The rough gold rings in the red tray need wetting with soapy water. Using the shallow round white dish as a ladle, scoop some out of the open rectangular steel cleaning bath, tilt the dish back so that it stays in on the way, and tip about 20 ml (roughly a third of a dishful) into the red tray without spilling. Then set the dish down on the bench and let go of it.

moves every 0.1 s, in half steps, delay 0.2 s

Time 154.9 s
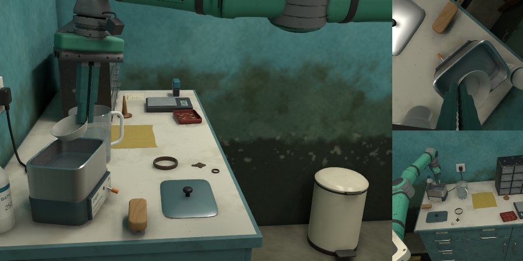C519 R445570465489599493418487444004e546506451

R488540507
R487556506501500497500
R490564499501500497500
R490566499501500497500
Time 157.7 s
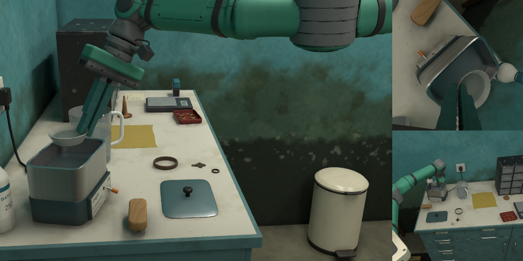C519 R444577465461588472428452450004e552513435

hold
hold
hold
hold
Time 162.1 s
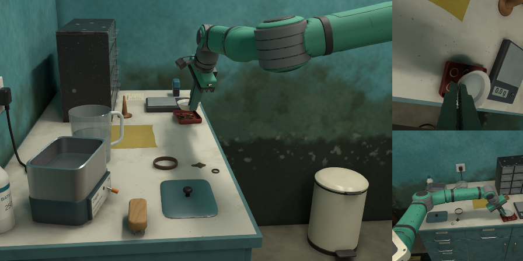C519 R502601597482588545469452582004e545530473

hold
hold
hold
hold
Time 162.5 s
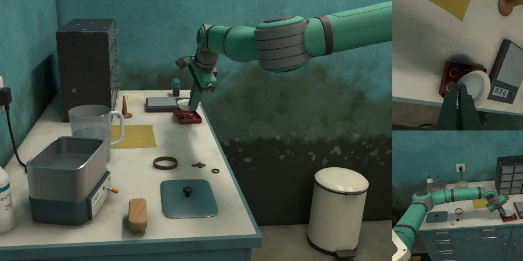C519 R502601597482588545469452582004e545530473

R496510500496500498500
R497516502492500495500
R497518502487500494500
R496514500480500494500
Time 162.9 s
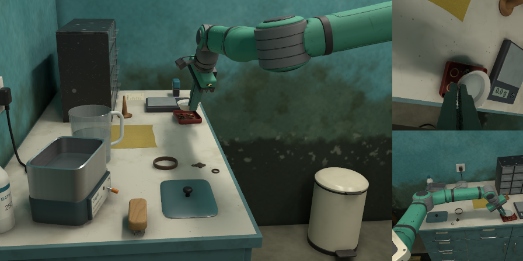C519 R502602597483588544469453583004e545529474

R497510499476500491500
R497504499476500491500
R497504499481500493500
R497504499488500496500e500478538
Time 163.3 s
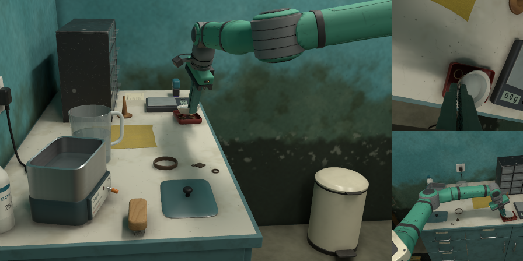C519 R502604597488594531467467588004e544526485

R496502500489500497500
R497502502491500496500
R497502502491500496500
R496500500491500496500
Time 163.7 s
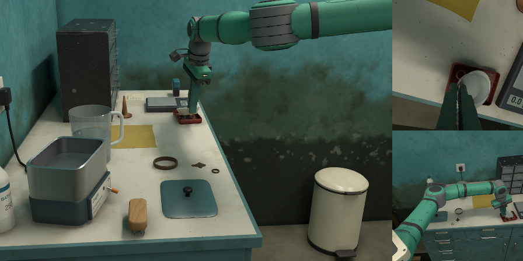C519 R502604597492598520466479592004e544522494

R497500502488500496500
R497498502488500496500
R497496502488500496500
R497496502485500495500
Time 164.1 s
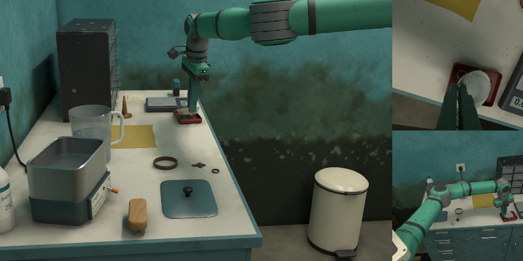C519 R501604597495599512465487593004e545520501

R497498502485500495500
R495498503485500495500
R495496503482500494500
R496496505482500494500
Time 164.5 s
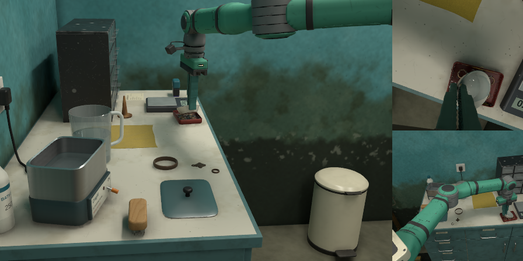C519 R501602598499600502465498594004e547518512

R495498503489500497500
hold
hold
hold
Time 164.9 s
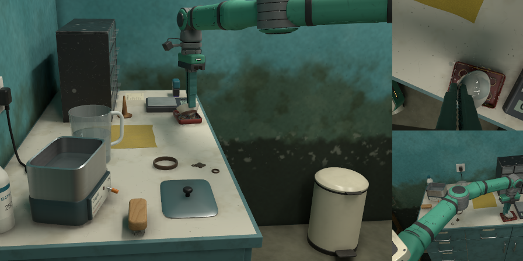C519 R501601599503600491465510593004e551517525

hold
hold
hold
hold
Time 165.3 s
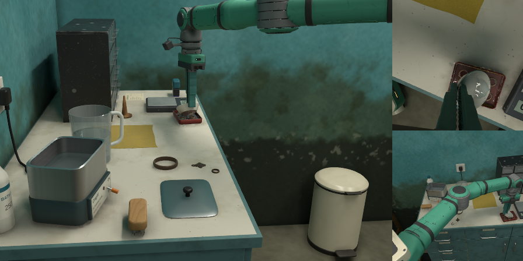C519 R501601599502600490465510593004e551517525

R497506502505500501500
R497508499514500503500
R497510495520500506500
R499508494527500509500e468500398
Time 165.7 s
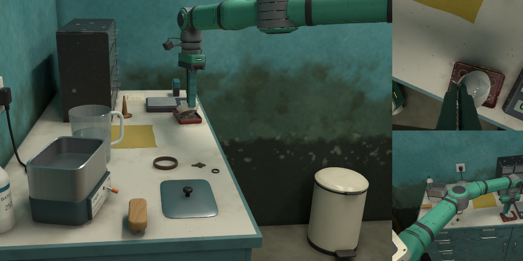C519 R501601599502600492465508593004e551517523

R500500496532500511500e473500390
R498492492534500510500e481506388
R498490473530494510500
R495492449524486509500
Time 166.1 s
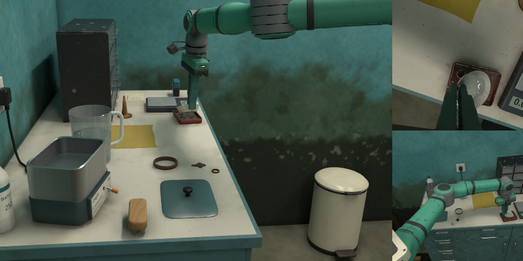C519 R501601598494599511465488593004e544518502

R494500424519478507500
R492506406510472505500e507502388
R490506399508468505500e513496394
R491508398508468505500
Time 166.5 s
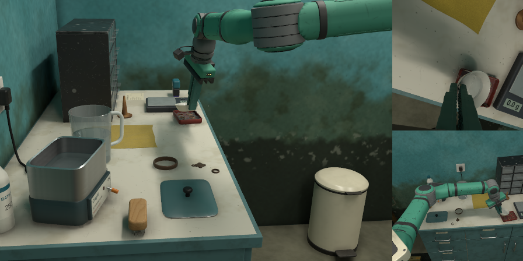C519 R501599587484595528458468585004e543521475

R490508396508470505500
R489508397506470506500
R491510398506470506500e533508412
R491514400508470505500e538510416
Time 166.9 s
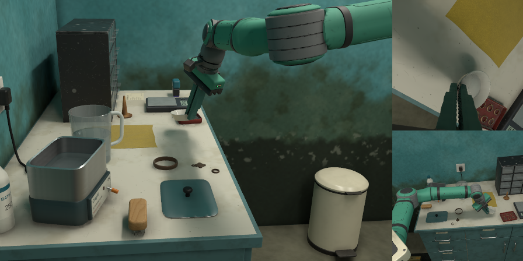C519 R499600564472592529441460570004e547523451

R492522414507474503500
R494532433504480502500
R496538458502488503500
R494542475501492502500
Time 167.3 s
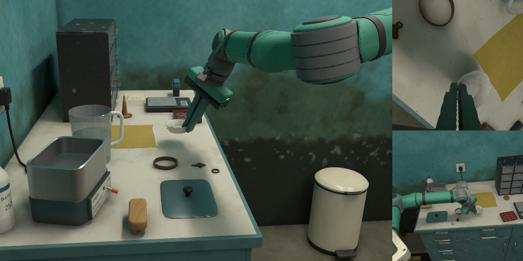C519 R498602543463589527429454553004e556527432

R495540489
R498532497
R497518499
hold
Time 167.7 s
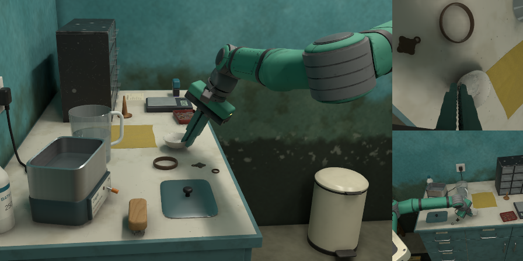C519 R498610536460588526426452547004e560533428

hold
R498504501500500500518
hold
hold
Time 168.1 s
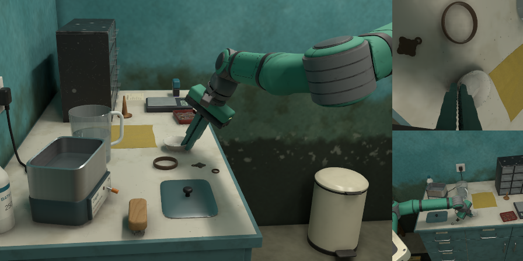C519 R498612536459588525426452547004e560534428

hold
R497504499
R502494496
R509480492500500500503
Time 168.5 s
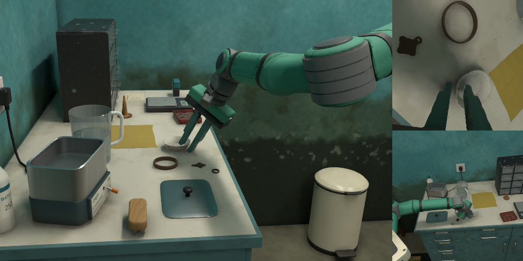C519 R498612536459588525426452547022e560534428

R516462488
R523446484500500500514
R525438480e506454471
R528442481499500498506
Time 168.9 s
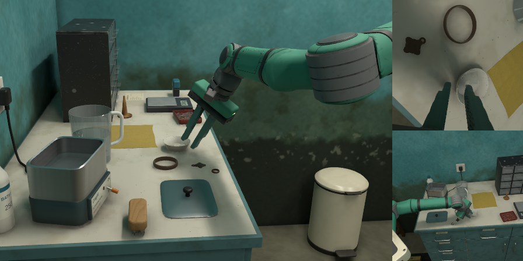C519 R500606535459588525426452547025e561532426

R521454485
R513470490
R504486495
hold
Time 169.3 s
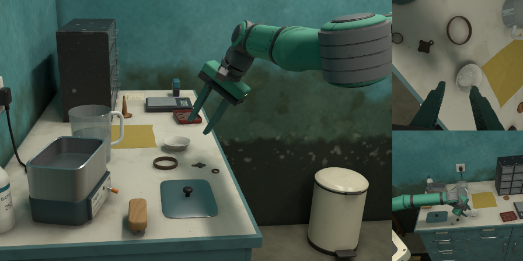C519 R506593531459588525426452547045e563523420

hold
hold
hold
hold
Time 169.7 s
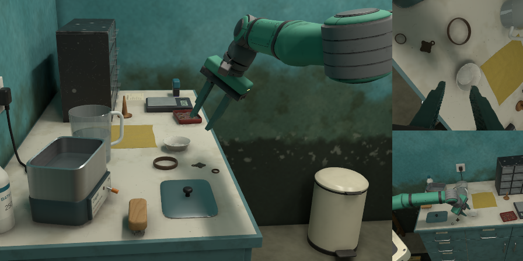C519 R507591530459588525426452547045e563522419

hold
hold
hold
hold
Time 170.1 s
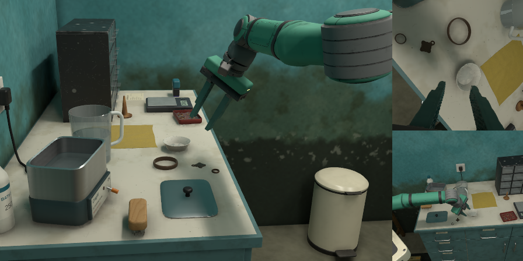C519 R507591530459588525426452547045e563522419

hold
hold
hold
hold
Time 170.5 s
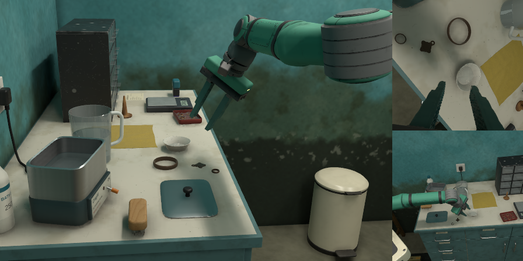C519 R507591530459588525426452547045e563522419

hold
hold
hold
hold
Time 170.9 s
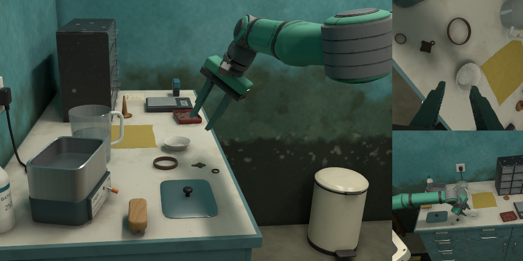C519 R507591530459588525426452547045e563522419

done
